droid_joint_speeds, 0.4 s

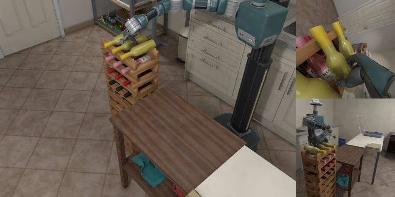R joints 95 38 -108 54 62 -106 75, 600 -426 264, -50 -14 -86, 28 -96 0, 52, tips 23 13 127, 26 81 127, 3 79 126, -16 70 120, -29 91 109. Torso joints 730. Base. Camera 1247 957 1146, -35 -66 -67, -88 48 -1

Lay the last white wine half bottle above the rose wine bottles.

[-0.02, -0.01, 0.00, -0.02, 0.00, 0.02, 0.00, 0.62, 0.000, 0.000, 0.000, 0.000, 0.000, 0.000, 0.000, 0.000, 0.000, 0.000, 0.000, 0.000, 0.000, 0.000, 0.000, 0.000, 0.000, 0.000, 0.000]
